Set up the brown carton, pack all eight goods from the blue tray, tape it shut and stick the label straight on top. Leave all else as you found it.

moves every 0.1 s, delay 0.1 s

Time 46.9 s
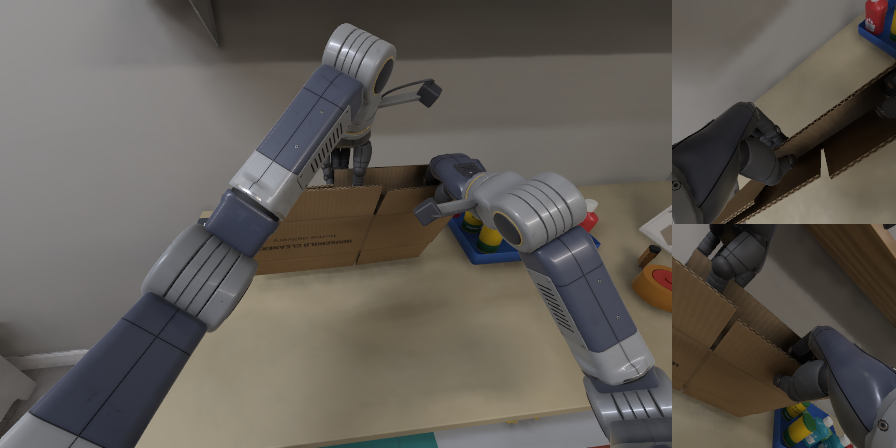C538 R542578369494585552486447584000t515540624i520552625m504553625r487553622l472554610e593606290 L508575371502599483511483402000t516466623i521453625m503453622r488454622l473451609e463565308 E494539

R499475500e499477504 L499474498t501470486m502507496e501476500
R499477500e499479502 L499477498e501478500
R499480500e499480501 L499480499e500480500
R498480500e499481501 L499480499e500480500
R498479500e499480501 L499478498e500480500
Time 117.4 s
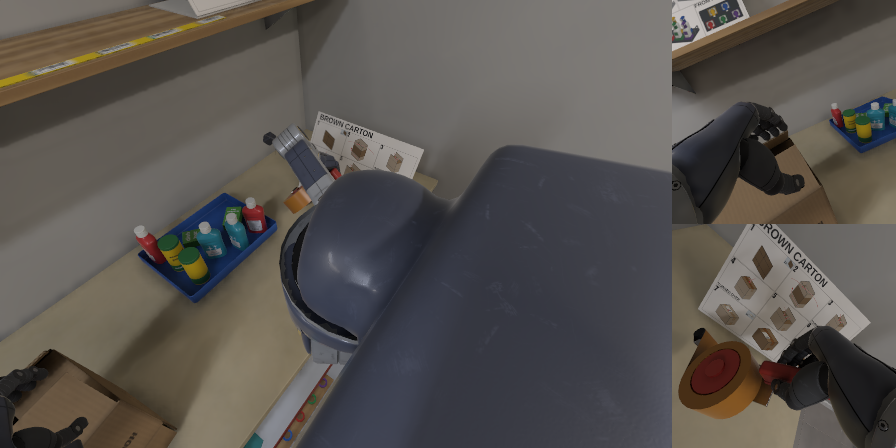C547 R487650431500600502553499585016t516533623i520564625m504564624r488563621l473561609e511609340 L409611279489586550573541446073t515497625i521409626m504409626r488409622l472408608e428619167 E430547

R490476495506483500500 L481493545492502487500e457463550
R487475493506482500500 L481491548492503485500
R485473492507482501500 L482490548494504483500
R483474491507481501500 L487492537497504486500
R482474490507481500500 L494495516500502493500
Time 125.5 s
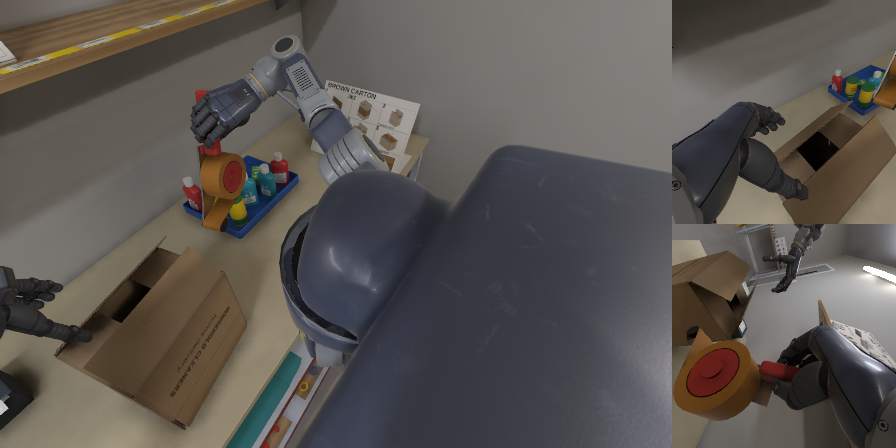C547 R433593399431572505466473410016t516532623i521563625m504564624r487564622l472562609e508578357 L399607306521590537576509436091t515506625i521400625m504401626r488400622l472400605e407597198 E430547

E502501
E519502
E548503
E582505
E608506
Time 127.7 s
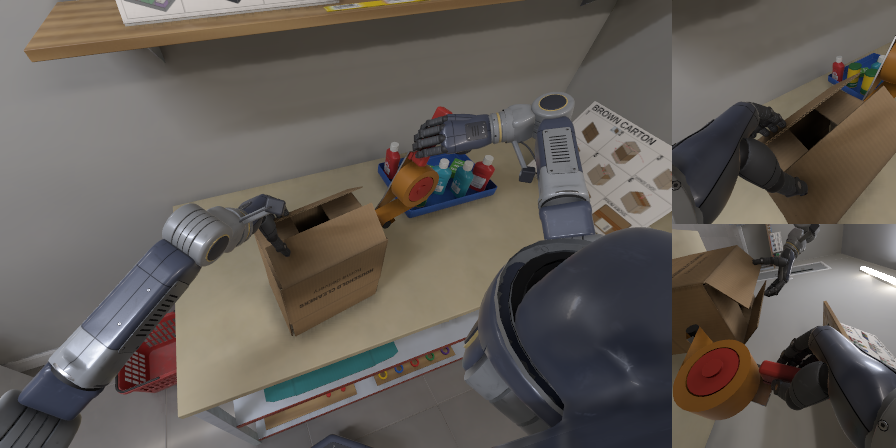C550 R550609396448568552415469456016t515532623i521563625m504564624r487564622l472563609e586597311 L472628353540590515516509402081t516501625i521406626m504404625r488405622l472404607e409606259 E471550

R480503488496499508500e495512494 L500523498t499497501i499500500m500499500l500501500
R484503490493499512500 L500519498i500499500
R493501495492500514500 L500515497t499492500i500505500m500504500l500501500
R496499497495500509500 L500512498t499492500
R494495496499499502500t506535485i500486494m500496498 Lt499492500i500504500r498502500
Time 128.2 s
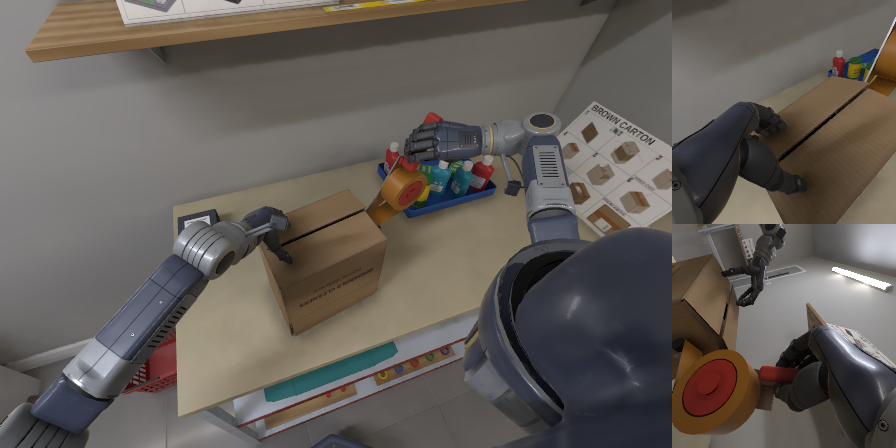C550 R544610393437562547422452460017t511528624i521558623m504562624r487565622l472566610e583602310 L472635353540590515516510402074t516498626i521410626m504407626r489407621l473412609e410610257 E471550

R486481491503499495500t508536484 L500507498499500499500t499490500i500503500m500503500l499498499
R477469486505500490500 Lt499489500i500504500m500503500l499498499
R472465482507500487500t508537484i499488495 Lt499488500i500504500m500503500r499504501l499498499
R470468481509499485500t509537484i499489495l500495499e508493498 Lt499488499i500506500m500505500l499500499
R469473481509499485500l499495499e508491500 Lt499488498i500506499m500506499l499500499
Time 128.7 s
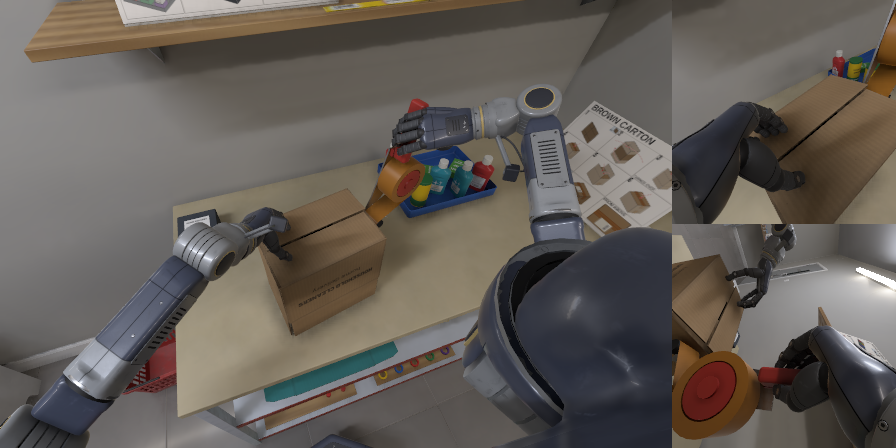C550 R536601388448567552416468457017t511528624i522557623m504562624r487565622l473566610e584602307 L472635353540590516516510402063t517491626i520415626m504410626r488406621l473415610e410610256 E471550

R469478481508499486500t509538483e505491503 Lt499486498i500508499m500509499l499503499
R469482481508500486500e503490506 Lt499485497i500510499m500511499l499503498
R467485481509500485500e502488509 Lt499485497i500511499m500510499
R465489480510499485500t509538483r501495499e501486512 Lt499487497i500509499m500509499l500500499
R464494478509499484500t509537483i498487495 Lt499491498r499504501
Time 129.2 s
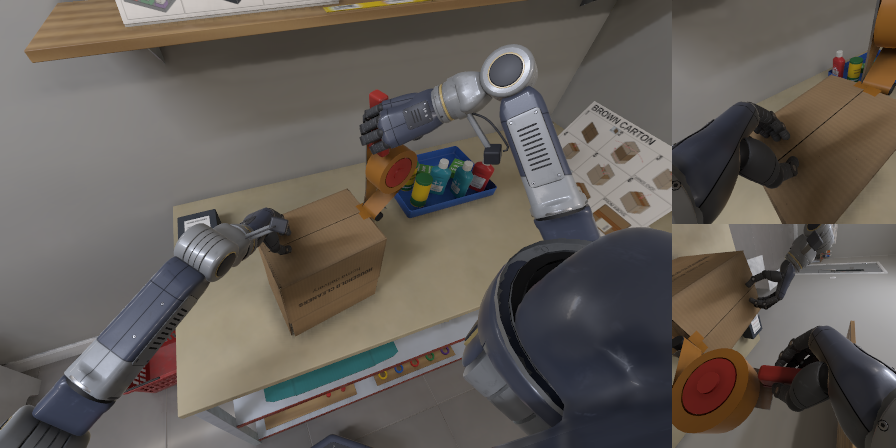C550 R519590379473570566412509454017t513529624i522559624m504563624r487565622l472565609e588596309 L472636354540590516516511402027t517469622i520431624m504423624r488408621l472420609e410610256 E471550

R464497479508500486500 Lt499501500i500499500m500502500
R465500480507500488500i498485494r500494498l501496499 Lt499508502i500495501m500499501
R467502481506499492500 Lt499511503i500494501m500498501
R469503481503499495500t508536484 L500503497t499503502i500504500m500505500l500513500
R470503482501500498500t508536483e487493514 L500495497t500489497i500513498m500509499r499503500
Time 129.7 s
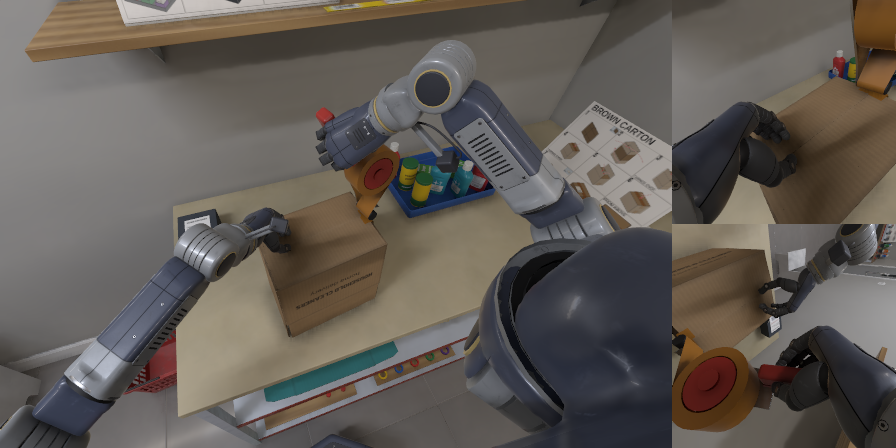C550 R503590370490564576418537457017t514530624i521560624m504563624r487565623l471565609e585588319 L472636354540590516516511402027t517469622i520429625m504426625r488410622l473420609e411611256 E471550

R472502484501500499500e488494513 L501485495t501479493i500515496m500510498
R483501490t509536483 L507478480t502481493i500512497m500508499r500504500l500505500
L512479465500499501500t501488495i500509498m500507499r500504500l500505500e496505490
L515487468505497506500t498516507i500494503m500498502l500503500e501507491
R501500498 L516495479510495511500t498514507i500497503m500501502r500505500l500505500
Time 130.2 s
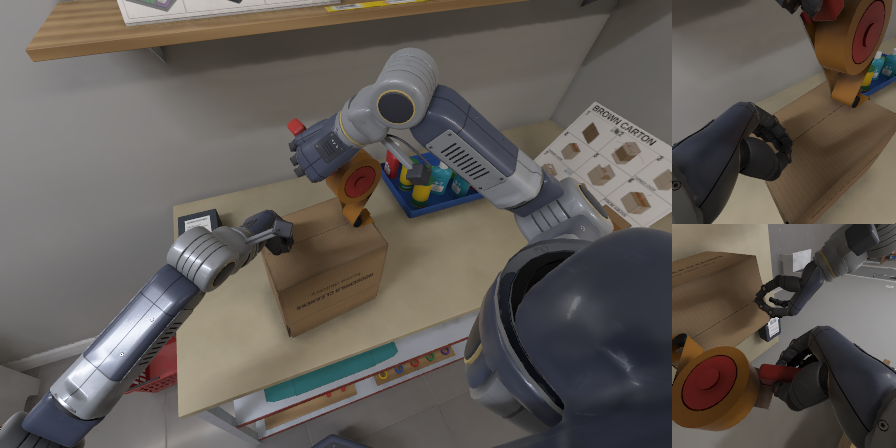C550 R494590364492564577419541458017t514530623i521560624m504563624r487564623l471565609e581584324 L475629345540590515516510402000t517452617i521443623m504439623r488415622l473435609e410611254 E471550

L517499486513494513500t499510505i500499502r500505500l500505500
L516500488513494514500t500500502i500503501m500504501r500505500l500505500
L510500491509496510500t500497500i500505500m500504500r500505500l500505500
Rl503497500 Lt500496500i500506500m500505500r500505500l500505500
Lt500495500i500506500m500505500r500505500l500505500
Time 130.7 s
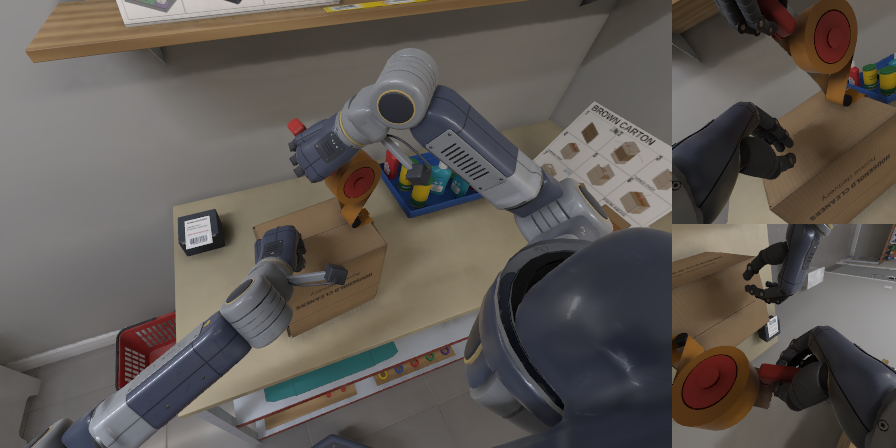C550 R494590364491564577419540457017t514530623i521561624m504563624r487564623l471564609e580584324 L482628339517591537521533408006t515463624i521443626m504442625r487423622l472443609e416616253 E471550

L499499499i500505500m500505500r500505500
Lt500496500m500505500r500505500
R500498498500500500500 Lt501488496i500509497m500504499r500511500
L500500498t503473487i499516493m500507496r500518500
Lt505464480i498521490m500509495r500517500
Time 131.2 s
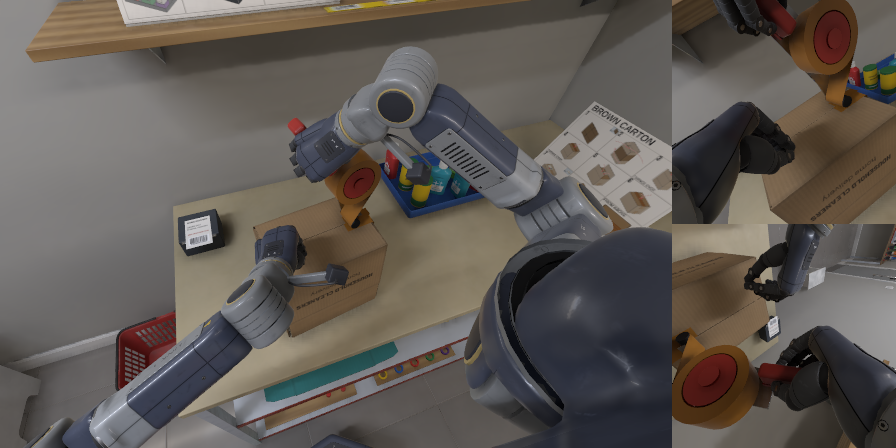C550 R494590364492564577419541457016t516531623i521562624m504564624r487564623l472564610e580584325 L482628339517591537521533408000t515457624i522449626m504449625r487435622l472447609e417616253 E471550

Lt505465479i496520489m500509495
Lt506471482m501509495
R499501499 L500499498501499501500t505477486i498515493m502508496
R499503500500500502500 L505500495505497505500t504485491i500510496m502506498
R499505501499500503500 L510500490510495509500t502493495i501506498m501504498
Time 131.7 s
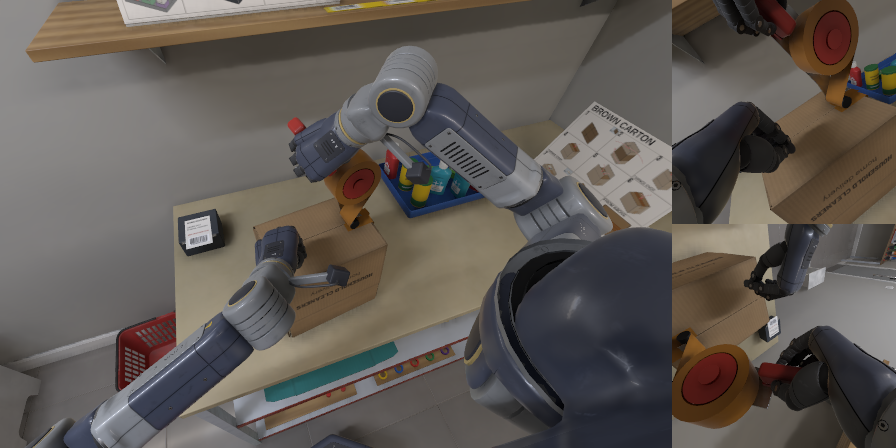C550 R494590364492564577419541457016t515531623i521561624m504564624r487564623l472564610e580584325 L482628338515591539522535409000t512449621i521452625m503448625r487449622l472447609e417616253 E471550

L514500488512494512500t500501499i500501500m500502500
Rt508534484m500494498r501494498l503496499 L516500488513494514500t499506501i498496501m499500500
R501504501 L516502488513493514500t499505501i499497501e518501510
L515502491513493513500t499505501
L512503505508496508500
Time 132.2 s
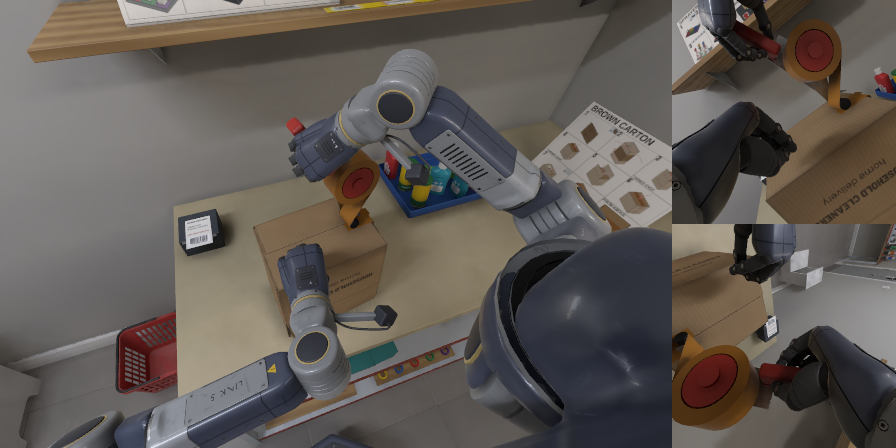C550 R493590365491564577419539457016t515531623i521561624m504564624r487565623l472565610e580585325 L489628334489580559520560423000t513452620i523451625m503449625r487449622l472447609e426619256 E471550

L510506519i501498501m500499501
L509508525
L508507523t499504501
L505504514
hold
